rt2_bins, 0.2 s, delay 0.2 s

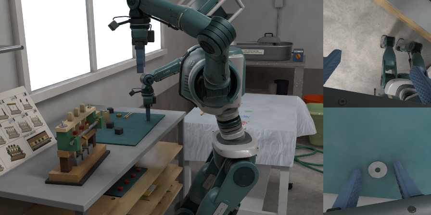R 315 -445 25, 0 -1 -100, 7 -100 1, 50. L 299 297 419, 0 0 -100, 0 -100 0, 110. Base. Camera 229 1532 613, 1 -97 -26, -100 0 -2

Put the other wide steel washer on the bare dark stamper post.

0 128 128 127 128 128 128 211 128 128 128 128 128 128 0 128 128 128
